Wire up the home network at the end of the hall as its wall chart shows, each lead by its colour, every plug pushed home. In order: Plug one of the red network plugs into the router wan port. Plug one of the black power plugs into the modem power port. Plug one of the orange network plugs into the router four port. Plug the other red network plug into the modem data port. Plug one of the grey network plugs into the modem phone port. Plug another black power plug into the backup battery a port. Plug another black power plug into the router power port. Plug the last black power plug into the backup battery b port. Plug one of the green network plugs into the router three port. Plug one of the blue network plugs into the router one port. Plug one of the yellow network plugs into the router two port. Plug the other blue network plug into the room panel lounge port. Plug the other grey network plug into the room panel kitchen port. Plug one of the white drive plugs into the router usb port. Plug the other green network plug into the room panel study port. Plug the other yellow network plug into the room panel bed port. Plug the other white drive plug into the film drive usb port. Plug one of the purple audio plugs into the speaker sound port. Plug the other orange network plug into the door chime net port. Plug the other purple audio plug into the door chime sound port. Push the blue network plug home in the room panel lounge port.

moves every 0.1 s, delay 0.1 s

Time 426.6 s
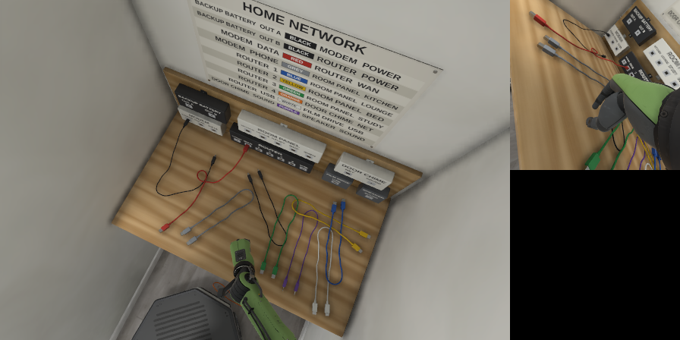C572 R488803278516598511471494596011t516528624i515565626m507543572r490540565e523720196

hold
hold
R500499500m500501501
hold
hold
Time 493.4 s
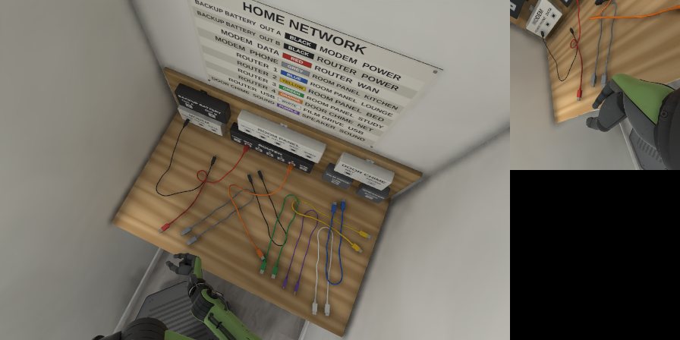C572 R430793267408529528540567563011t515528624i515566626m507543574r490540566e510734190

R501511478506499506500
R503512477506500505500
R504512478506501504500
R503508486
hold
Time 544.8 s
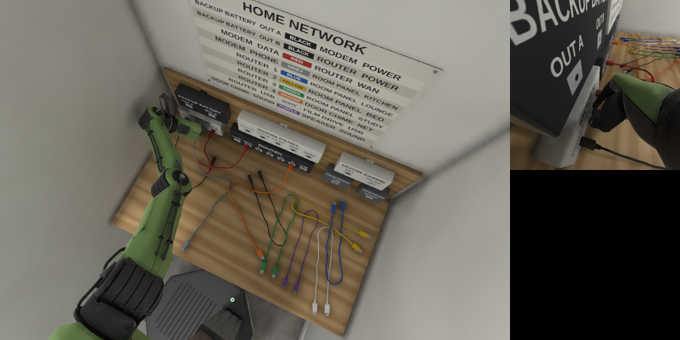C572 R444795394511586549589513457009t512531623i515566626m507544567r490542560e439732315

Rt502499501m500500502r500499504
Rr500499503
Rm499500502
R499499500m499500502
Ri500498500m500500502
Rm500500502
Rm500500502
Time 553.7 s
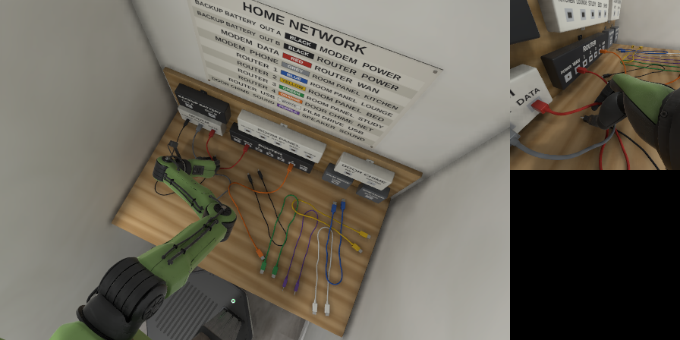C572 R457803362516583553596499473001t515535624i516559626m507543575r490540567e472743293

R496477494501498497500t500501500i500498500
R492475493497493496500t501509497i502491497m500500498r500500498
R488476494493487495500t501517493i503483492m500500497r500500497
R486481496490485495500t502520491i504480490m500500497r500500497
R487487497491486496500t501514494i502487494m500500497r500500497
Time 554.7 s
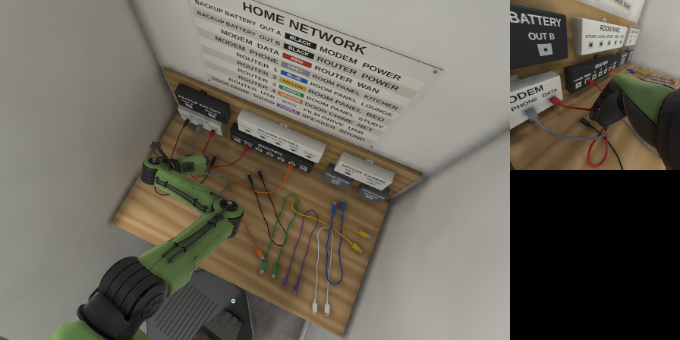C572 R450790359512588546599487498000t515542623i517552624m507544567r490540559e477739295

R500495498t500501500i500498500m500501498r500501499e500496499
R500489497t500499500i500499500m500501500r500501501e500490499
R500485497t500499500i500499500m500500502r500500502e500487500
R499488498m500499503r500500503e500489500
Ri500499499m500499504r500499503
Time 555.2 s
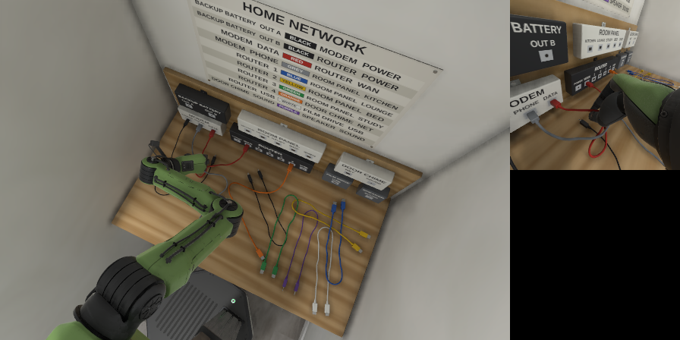C572 R450786359512588546599487498000t515540623i517554625m507544566r490542558e477735295

Rt500500501r500499503
R500499498i500499500m500500503
Rr500500502
Rm500500502
Rt500501499i500497499 B498500502
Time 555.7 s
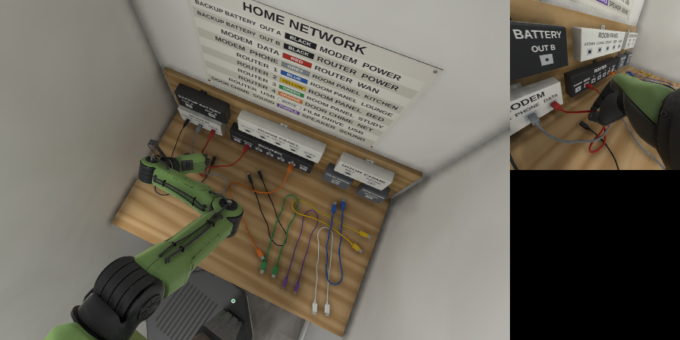C572 R450785358512588546599487498000t515539625i516555626m507543571r490541563e477734295

Rt500502499r500500501 B488500512
Rm500500501 B472499528
R501498498 B458498543
B451498550
R500496494t500497501i500499499m499500502r500499502 B454498546
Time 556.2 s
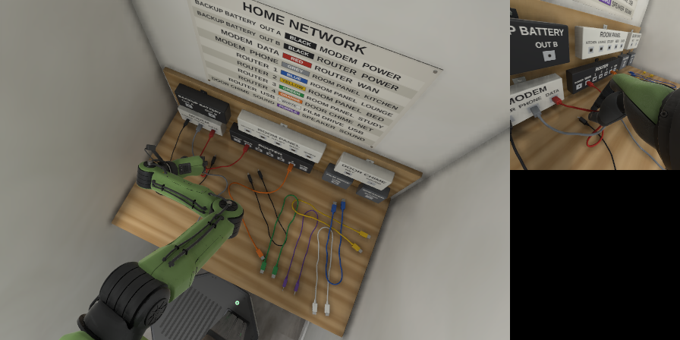C572 R447785354508588546599487506000t515540624i516556626m507543572r490541564e480734291

B465499536
R498502503t500497500 B515500484
R498503505
R490507507
R484507506
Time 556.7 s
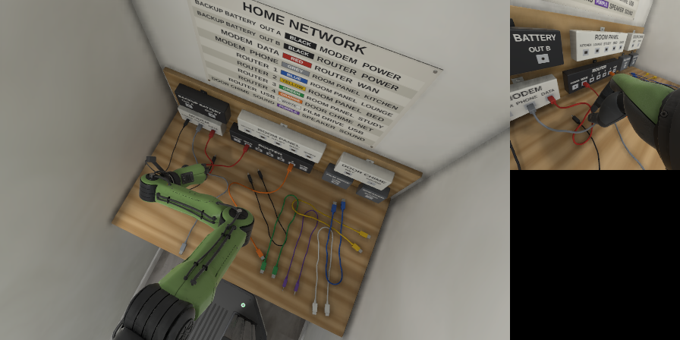C572 R451783349506588547599488509000t515537624i516557626m506543574r490540566e480734291

hold
hold
hold
hold
hold
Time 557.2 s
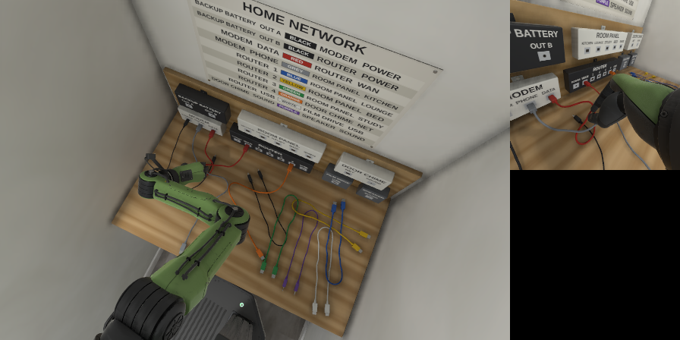C572 R448784350507588547599488508000t515537624i516557626m506543574r490540566e480734291

hold
B500500499
hold
hold
hold
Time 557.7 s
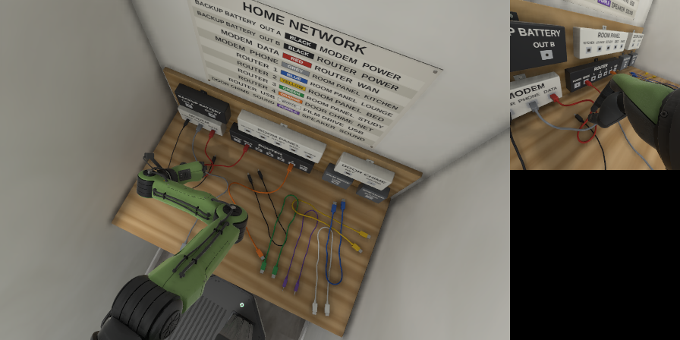C572 R447784351507588547599488508000t515537624i516557626m506543574r490540566e480734291

hold
R493503493501503504500
R484508486502506509500
R475515479501508512500
R471521476499511512500
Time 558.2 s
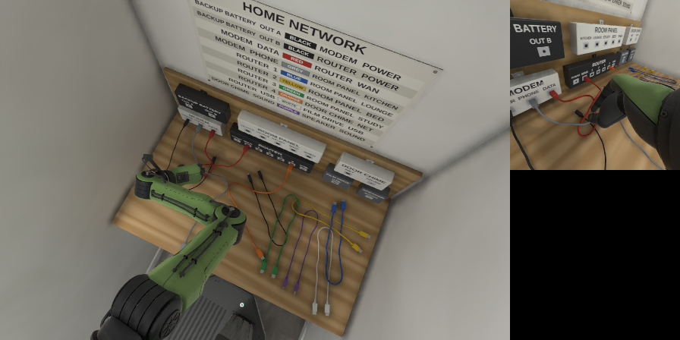C572 R443786349504588548600493504000t515537624i516557626m506543574r490540566e478736289

R472528479495513509500
R477534485492514505500
R486534494491513500500
R494530502491510497500
R499524504493505497500
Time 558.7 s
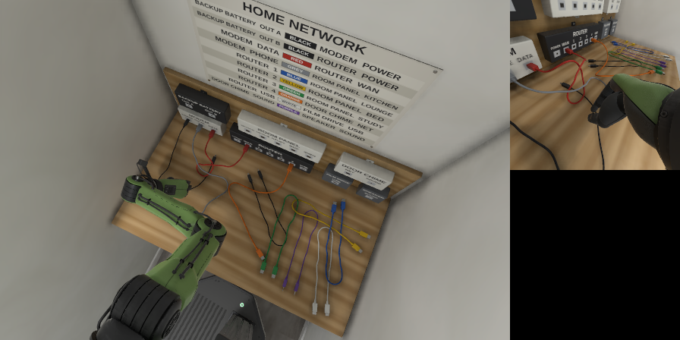C572 R431803340504593538598504479000t515537624i516557626m506543574r490540566e459746283

R500517502496502499500
R501509501
hold
R499500500500500500500
R499499500
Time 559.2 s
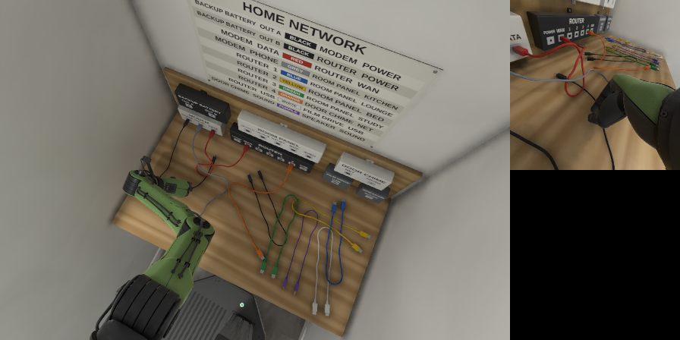C572 R432809341507594532597501476000t515537624i516557626m506543574r490540566e455747284

R500500500
R501503501
R500506500500500501500
R498505495
R497503490
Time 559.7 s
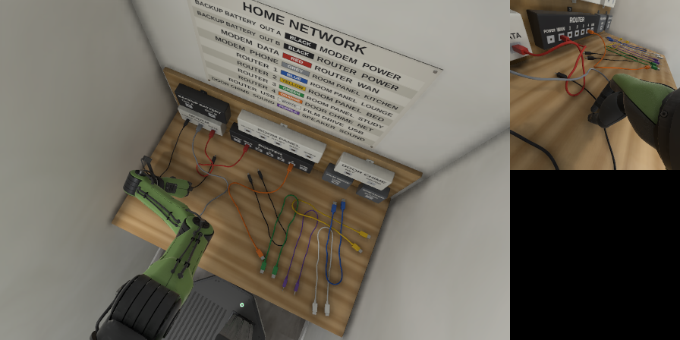C572 R431811341506595532597502476000t515537624i516557626m506543574r490540566e455747283

R496502484500501501500
R495501481499501501500
R495501479
R495501480499500501500
R495501480499500502500
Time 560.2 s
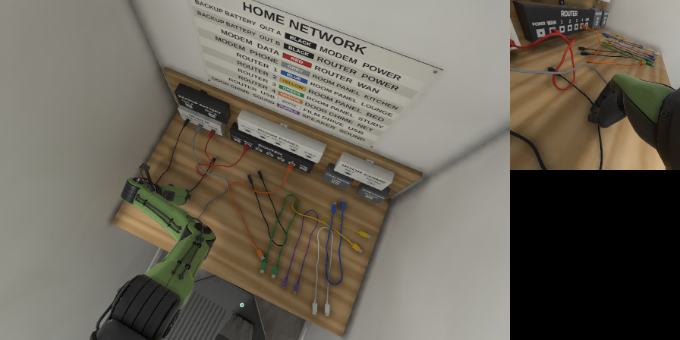C572 R430811333505595531597503475000t515537624i516556625m506543574r490540566e456749279

R495501479500500502500
R495501479500499503500
R495501479500499504500i500502500
R495501479501499505500
R495501480501499505500i499503501
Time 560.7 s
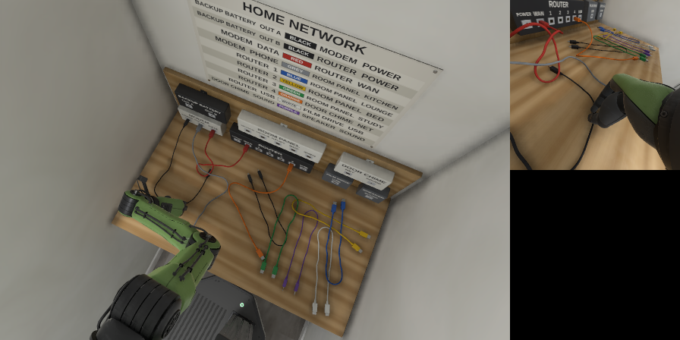C572 R427811322500595531597508476000t515537624i516556625m506543574r490540566e460751273

R495501479500499505500
R495502479499499504500t500501500i499501501
R495502479498499504500t500500501i500502500
R494502480498498504500i499503501
R495502480498498504500i499504501
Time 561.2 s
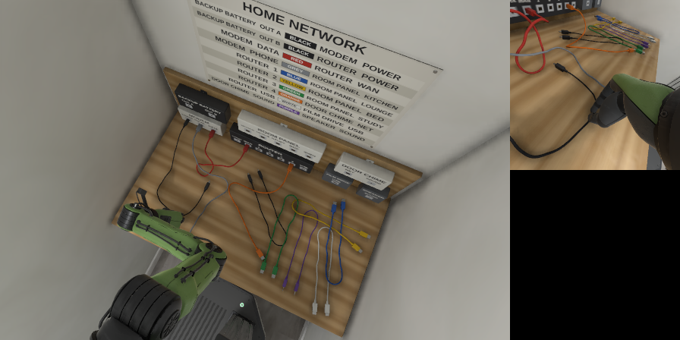C572 R424811310491595530596517478000t515537625i516555625m506543574r490540566e465754264

R495502480498499504500t500500499i499505501
R495501479498499504500t500500499i499505501
R495499481498498504500i499506502
R497493486500497505500
R498485492502496506500i499504501
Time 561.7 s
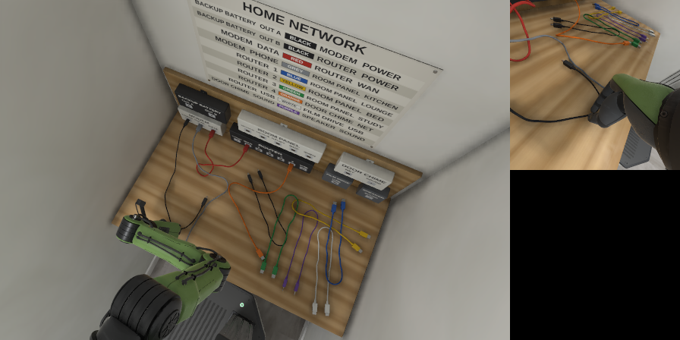C572 R421810300482595527595523480000t515537624i516558626m506543574r490540566e469754257

R500481495504496506500i500499500
R500480496504496506500
R500480496504496505500i501498499
R500481496503495505500i500498499
R500482497503496505500
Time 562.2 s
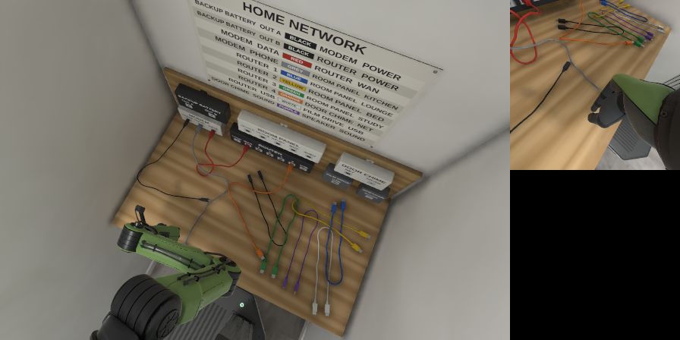C572 R421800298470590532593534489000t515537624i516557626m506543574r490540566e477752256

R500483497503496504500
R500489498502498503500
hold
R499500500500500500500
hold
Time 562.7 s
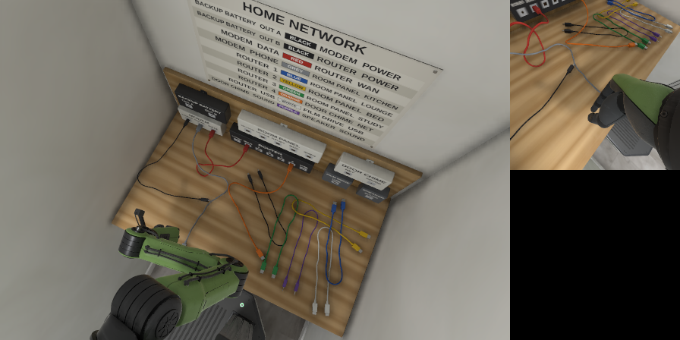C572 R420794297464587533592540494000t515537624i516557625m506543574r490540566e480751256

R500500500t500495500i500505500
R502500501500497499500t499493500i499507500
R505501501499493497500t500494500i499506500
R507502502499489496500
R511502502498486494500
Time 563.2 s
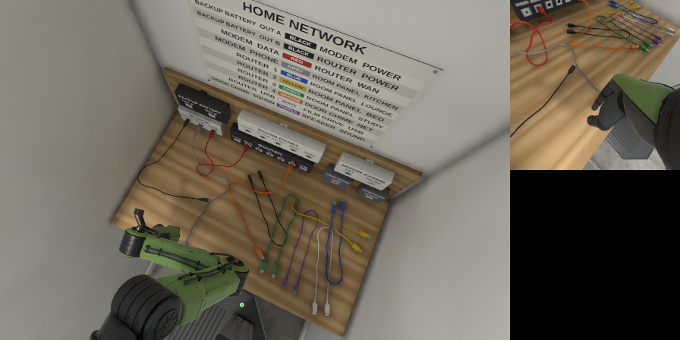C572 R421795297465589530593537500007t515531624i515562625m506544574r490540566e482750256

R518501504498482491500
R525500505498479489500
R533499506498478486500
R538497507497479484500
R535495506498482484500
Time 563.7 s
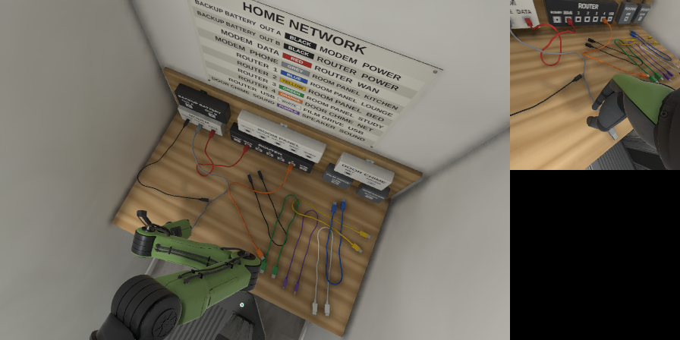C572 R433795299473595517593521529008t515530624i515562625m506544574r490540566e491744261

R530494505498485487500
R517496503499491492500
R506498502
hold
R500500500
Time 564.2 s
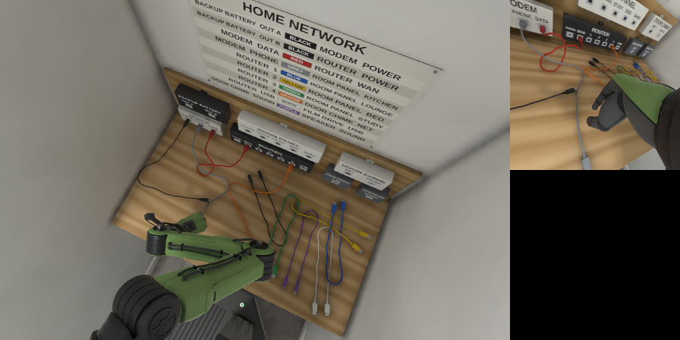C572 R445793301488599510587506549008t515530624i515563625m506544574r490540566e499736266

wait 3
R500500499
hold
hold
R500500500
hold
B501500505
B503500518
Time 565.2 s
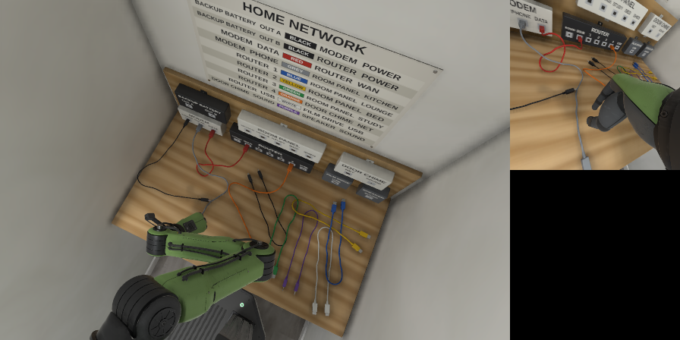C572 R445793301488599510587506549008t515530624i515563625m506544574r490540566e499736266

B506500537
B510500553
B512501562
R497500500 B512501563
B510501557
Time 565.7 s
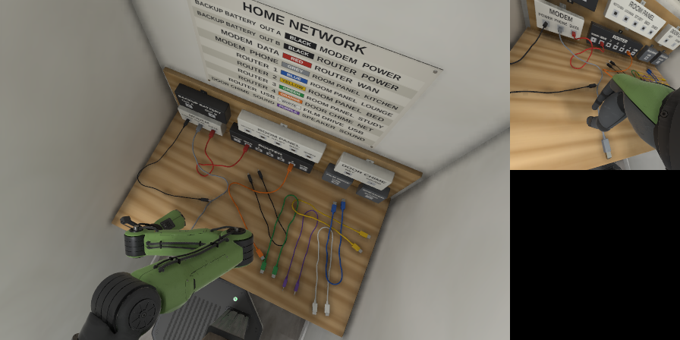C572 R424794302487599508578506562008t515530624i515563625m506544574r490540566e486736275

R501500499 B508500545
B505500527
R502500500
R502500500
hold
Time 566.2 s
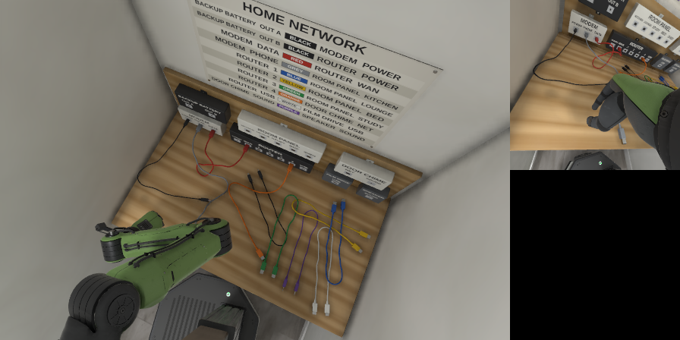C572 R409794300486599506570505571008t515530624i515563625m506544574r490540566e471736281

hold
hold
R504501503500496496500
R510502507499491491500
R516503512498486486500
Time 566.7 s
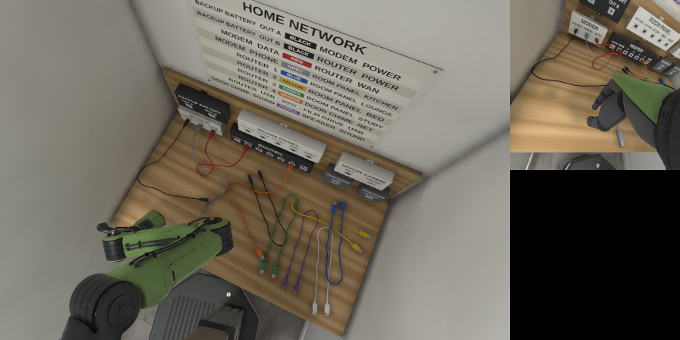C572 R411794301490599505568503573008t515530624i515563625m506544574r490540566e471736282

R520504515497483483500
R523504518496482480500
R524504520496481477500
R525503522495482476500
R525502524494483475500
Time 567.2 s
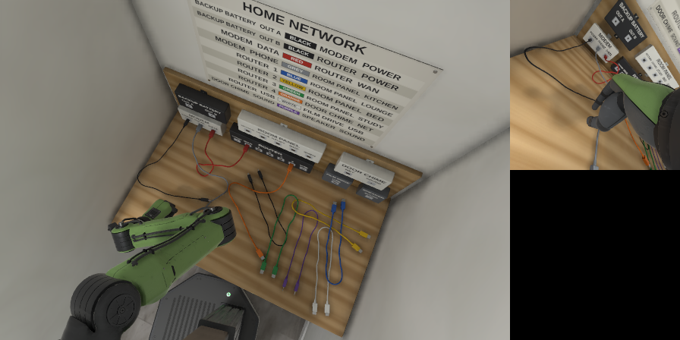C572 R425796311529596500536489592008t515530624i515563625m506544574r490540566e473729289

R526502526493485474500
R525502526492487474500
R524503526490489474500
R523504525490492476500
R520512518493496485500
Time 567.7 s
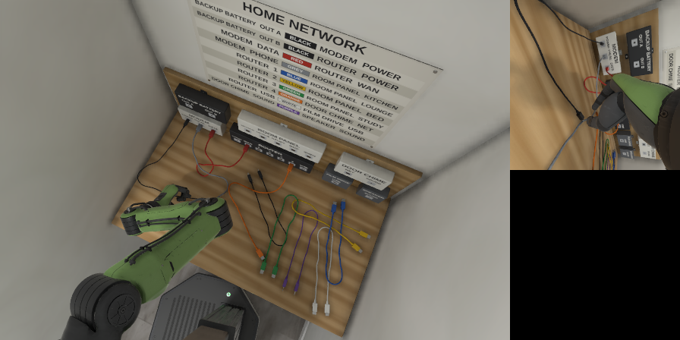C572 R439797323566575498511493599008t515530624i515563625m506544574r490540566e470727294

R517519509496499496500
R512520502498501502500
R508515499499501503500
R503508498
R501503499500500501500
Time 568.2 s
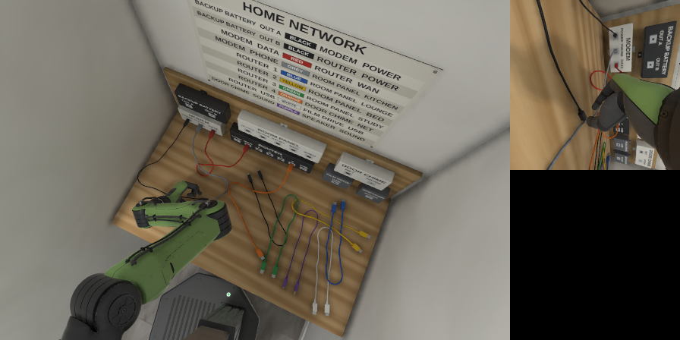C572 R446805326571571494510499599008t515530624i515563625m506544574r490540566e470729292

hold
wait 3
R499499500
R499499501
hold
hold
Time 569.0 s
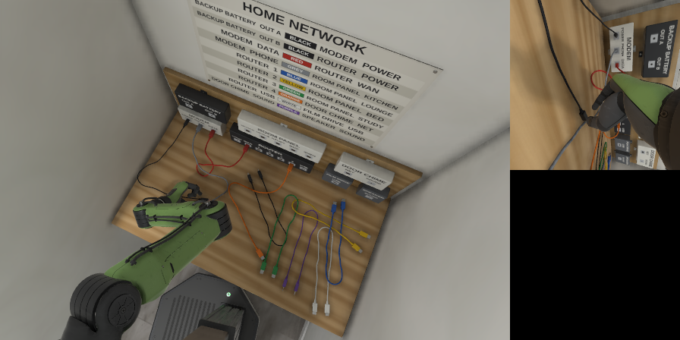C572 R445805326570571494510499599008t515530624i515563625m506544574r490540566e470729292

hold
R503507499500500502500
R505513498500500504500
R506513498500500504500
R504510498500500503500
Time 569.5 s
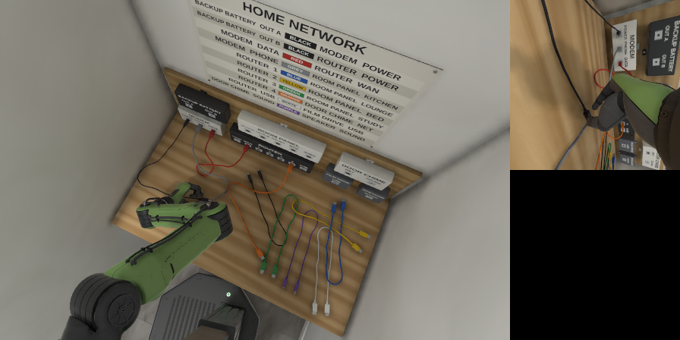C572 R447809326568573493510499599008t515530624i515563625m506544574r490540566e470729291

R503507499500501502500
R501505499
hold
R500501500
Rt500503500i500496500
hold
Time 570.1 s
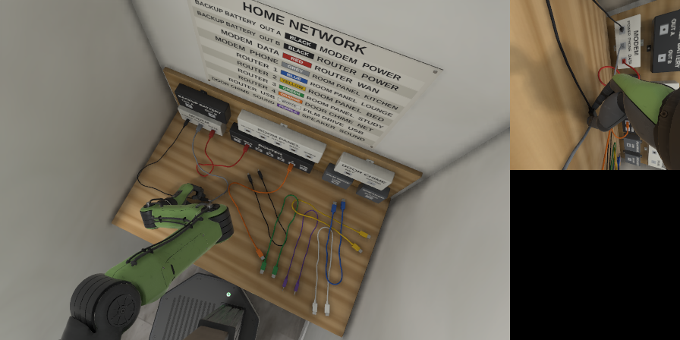C572 R448811326566575493511500599008t515530624i515563625m506544574r490540566e471730290

Rt500504500i500495500
Rt500503501i501494500
Rt500503501i501493500
Rt500504500i501492499
Rt500502499i501494498
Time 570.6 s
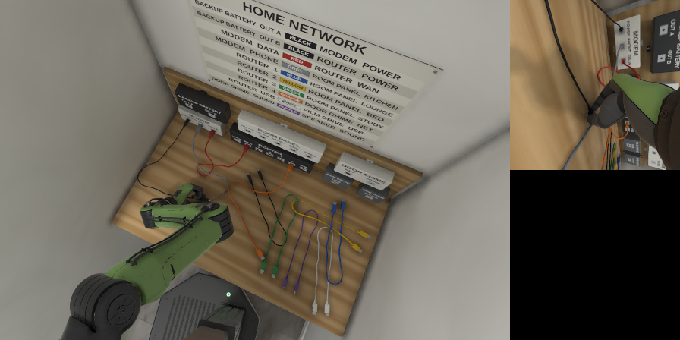C572 R448811326566575493511500599002t515535625i515560627m506543574r490540566e471730290

Rt501512496i503484494m500500498r500501499
Rt503523491i505474489m501500497r500500497
Rt503530486i506469484m501500497
Rm500500497r500500497
Ri506469484m500500497r500500497
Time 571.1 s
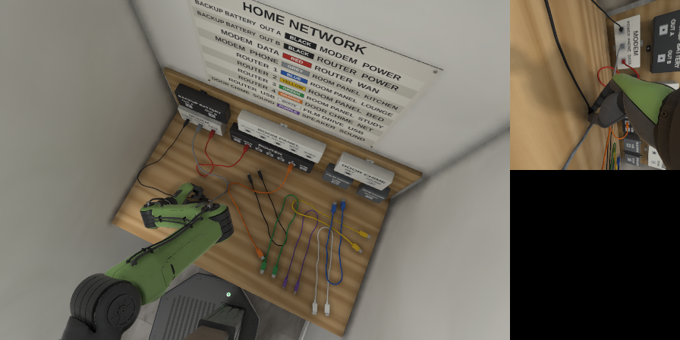C572 R448811326566575493511500599000t515537624i516558626m507544571r490540563e471730290

Rt504527487m500500497r500500497
Rm500500497r500500497
hold
R500501499m500500497r500501497
R499494498500499498500
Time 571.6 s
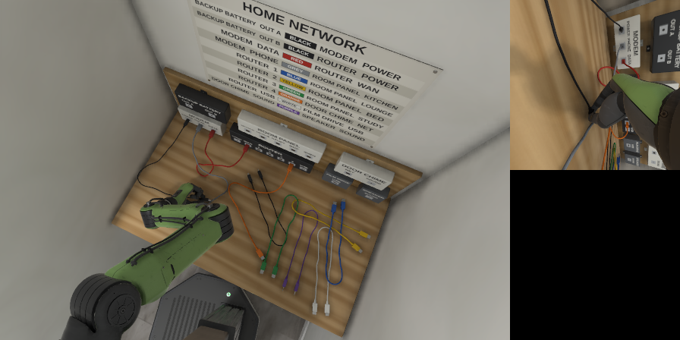C572 R448811326566575493511500599000t514537624i516558626m506544567r490540558e471730290

R497486498500498496500t505527488m500500497r500501498
R491477500500497495500t504525490i505472487r500501499
R484470500500495494500t503517494i503480492m500501498r500501499
R469468497495487496500t502513496i502484494r500501499
R456469493491479500500t503516494i503481493r500501499
